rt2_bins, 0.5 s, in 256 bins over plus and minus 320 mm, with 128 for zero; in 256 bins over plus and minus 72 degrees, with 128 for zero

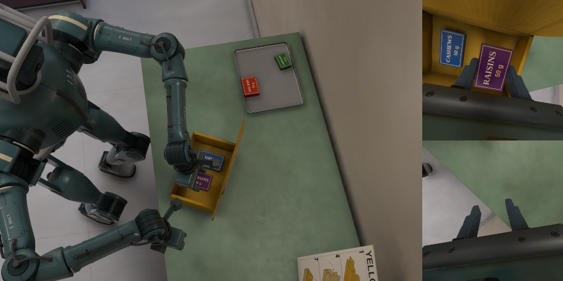R 527 -259 965, 17 0 -99, 99 1 17, 45. L 532 -46 911, 24 0 -97, 1 -100 0, 51. Base. Camera 710 -394 2215, -13 35 -93, 95 31 -2

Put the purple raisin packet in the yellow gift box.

0 128 128 128 128 128 128 150 129 127 103 128 128 128 148 128 128 128
